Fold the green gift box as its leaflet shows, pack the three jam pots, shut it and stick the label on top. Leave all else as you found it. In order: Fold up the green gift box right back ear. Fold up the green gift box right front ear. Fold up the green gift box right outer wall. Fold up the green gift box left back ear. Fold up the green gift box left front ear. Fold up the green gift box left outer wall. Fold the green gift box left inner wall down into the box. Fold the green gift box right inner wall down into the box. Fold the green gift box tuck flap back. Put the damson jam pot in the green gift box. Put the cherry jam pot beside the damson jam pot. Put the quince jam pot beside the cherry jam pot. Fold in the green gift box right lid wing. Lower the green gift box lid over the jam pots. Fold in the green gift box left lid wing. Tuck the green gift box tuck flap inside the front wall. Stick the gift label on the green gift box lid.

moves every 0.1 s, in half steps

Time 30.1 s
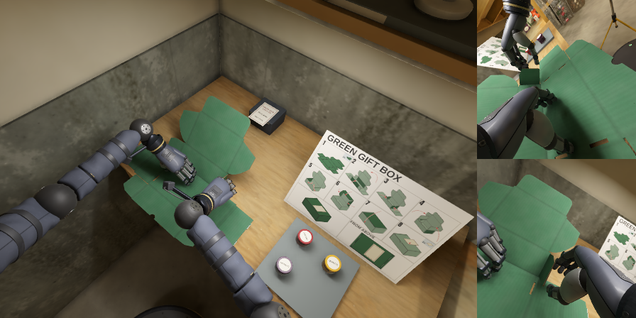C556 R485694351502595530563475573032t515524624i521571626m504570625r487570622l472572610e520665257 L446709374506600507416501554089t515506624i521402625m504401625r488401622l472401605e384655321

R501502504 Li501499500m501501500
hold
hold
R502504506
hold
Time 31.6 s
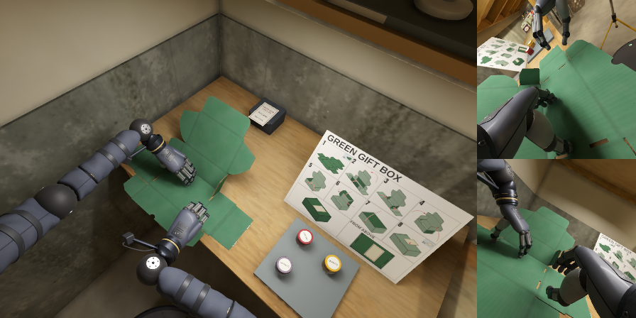C556 R462696329517582554545445570036t515521624i521572626m504572625r487573622l472574610e517674247 L446709374506600507416501554088t514505624i521401625m504402625r488401622l472401605e384655321

R362528458512500471500e377532521 Lm500501500
R360528472509502474500e362528513 Lt499494501
R393530484505502482500e379528487
R436538496503502489500e415524467
R480558510e456514474
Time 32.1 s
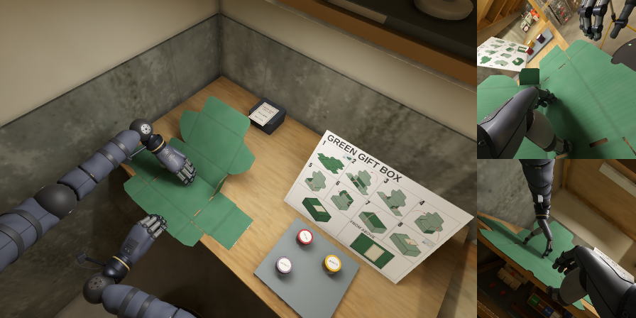C556 R435704323533574559535433565036t515521624i521572626m504572625r487573622l472574610e486682246 L446709374506600508416501554088t514504624i521401625m504401625r488401622l472401605e384655321

R505568517 Lt500495501
R510548514 Li501501500
Lt500495502m501502501
hold
hold
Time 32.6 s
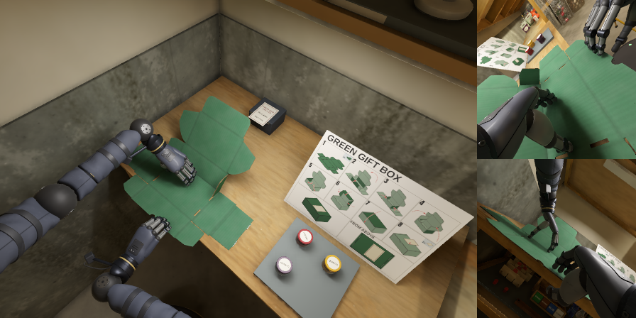C556 R436712325532574559535433565036t515521624i521572626m504572625r487573622l472574610e484682244 L446709375506600508416501554087t514504625i521402625m504402625r488401622l472401605e385655321

Lm500501500
Lt500496500
hold
Lt501496500
hold
Lt501496501
hold
Li499500501
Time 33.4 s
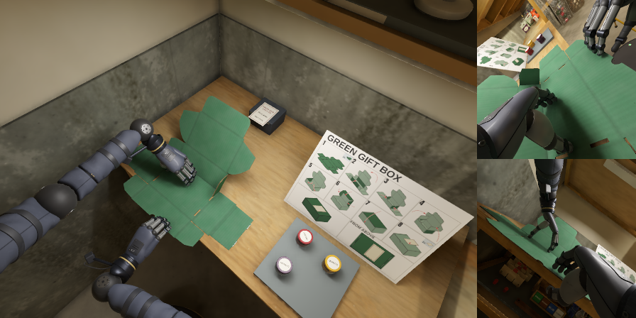C556 R436712325532574559535433565036t515521624i521572626m504572625r487573622l472574610e484682244 L446709375506600508416501554088t514504624i521402625m504402625r488401622l472401605e385655321

R509500516
R526498538 Lt501497501m499501501
R534492542 Lm499500501
R524480532 Li500500499
R513462521 Lt502497500i500499499
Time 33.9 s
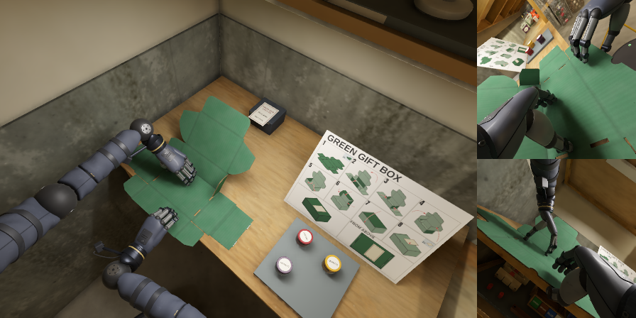C556 R442709333532574559535433565038t514519624i521572626m504572625r487573622l472574610e487681247 L446709374506600507416501554087t514504625i521402626m504403626r488401622l472401605e385655321

R508444512501500498500e518490518
R512436517505500496500t501503500 Lt502498500m500499500
R519440528t501505500
R526452536502500499500t501507500e526480530
R533464546t501509499e532470543 Li501501500m501498500
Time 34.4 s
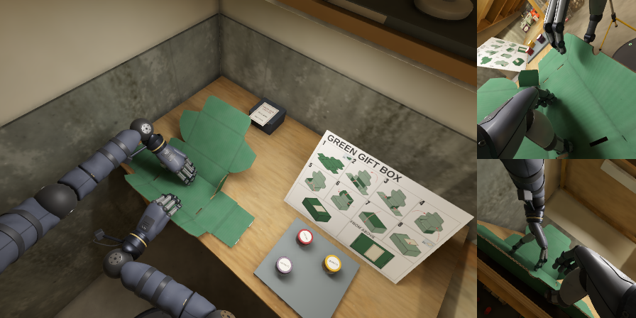C556 R447694338533572561534431564043t513514625i521572626m504572625r487573622l472574610e493677253 L446708375506599508416501554088t515504624i520401625m503402626r488401622l472401605e385655321

R537478554498500501500t502511499e530470537
R541490559495500504500t503513499e525478526
R540504557493500504500t504513499e518484518
R539522553493500504500t504512499e512488513 Lt503498501
R529526541
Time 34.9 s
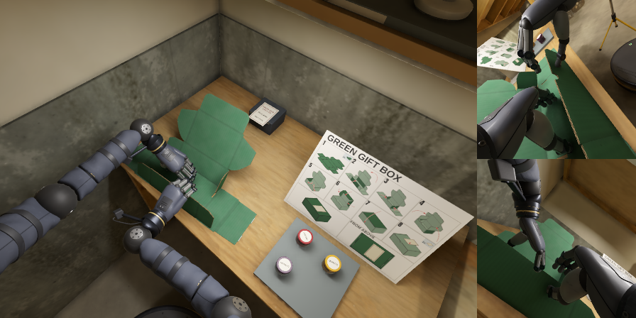C556 R457694352531576557536435567034t514523624i521572626m504572625r487573622l472574610e499672259 L446709375506599508416501554089t513505624i521402625m503401625r488401622l472401605e385655321

R515518521498500501500 Lt504498501m502500500
R494500494496500501500t503505499
R471482465495500504500 Lt505498501
R455486447490500507500t502502499e489504499
R448512440482500510500t501500499e492490515
